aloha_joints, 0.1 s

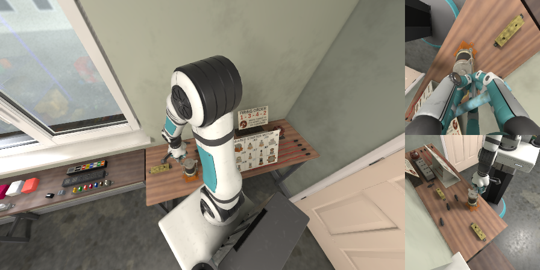R joints 3 9 140 -10 27 47, 413 -38 297, 7 -8 -99, 75 -65 10, 1, tips 0 -9 147, 11 -4 148, 7 7 147, -2 6 148, -6 -1 148. Torso joints 866. Base. Camera 1 137 1008, 49 -42 -76, -65 -76 0
[0.053, 0.162, 2.442, -0.174, 0.472, 0.815, 0.01, 0.000, -0.009, 0.147, 0.011, -0.004, 0.148, 0.007, 0.007, 0.147, -0.002, 0.006, 0.148, -0.006, -0.001, 0.148, 0.866, 0.000, 0.000, 0.000]

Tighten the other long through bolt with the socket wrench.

[0.036, 0.180, 2.416, -0.204, 0.523, 1.265, 0.18, 0.005, 0.015, 0.128, -0.014, 0.005, 0.130, -0.016, -0.017, 0.121, 0.015, -0.024, 0.120, 0.026, 0.005, 0.123, 0.866, 0.000, 0.000, 0.000]
